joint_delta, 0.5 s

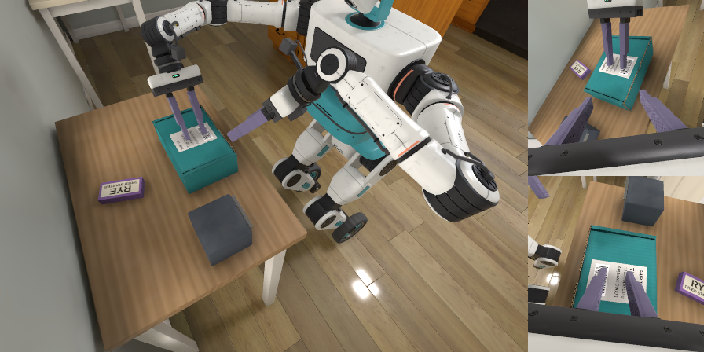R joints 93 36 -81 78 -65 76 -49, 552 -76 99, 3 58 -82, 100 -1 3, 37. L joints 98 46 -71 126 -100 73 20, 460 50 179, 53 -47 -71, -82 -51 -27, 90. Torso joints 211. Base. Camera 688 490 644, -33 -50 -80, -85 53 2

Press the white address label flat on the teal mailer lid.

R505520507496507524484501 L423611561473625396445500 B500500500
